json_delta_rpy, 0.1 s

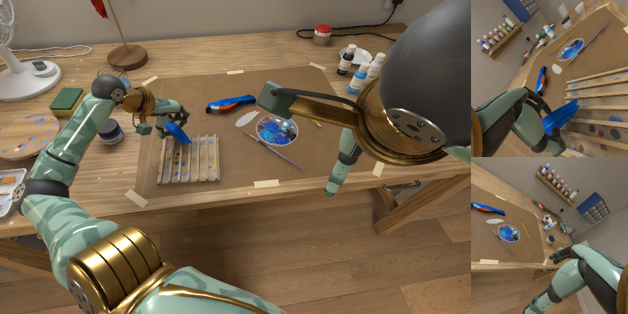R 327 37 261, 0 0 -100, 100 0 0, 81, tips 13 -10 103, 18 89 104, 3 90 105. L 351 417 44, 1 -2 -100, -100 7 -1, 18, tips 13 -16 91, 15 -55 93, 5 -38 54. Camera 113 49 492, 47 35 -81, 60 -80 0

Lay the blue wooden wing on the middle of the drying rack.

{"left": {"position": {"x": -6.9, "y": -17.3, "z": -1.9}, "rotation": {"roll": -0.1, "pitch": 0.2, "yaw": 1.6}, "grip": 0.04}}
